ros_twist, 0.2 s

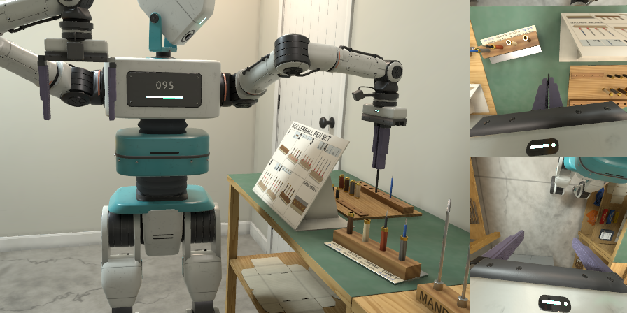R 350 -200 351, 0 0 -100, 0 100 0, 128. L 275 592 207, 0 0 -100, -98 -20 0, 5. Base. Camera 1437 -66 486, -96 20 -21, 20 98 3

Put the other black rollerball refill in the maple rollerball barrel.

right_twist: {linear: {x: 0.000, y: 0.000, z: 0.000}, angular: {x: 0.00, y: 0.00, z: 0.00}}
right_gripper: {position: 0.128}
left_twist: {linear: {x: 0.186, y: -0.129, z: 0.026}, angular: {x: 0.01, y: 0.00, z: 0.13}}
left_gripper: {position: 0.000}
cmd_vel: {linear: {x: 0.000, y: 0.000}, angular: {z: 0.00}}
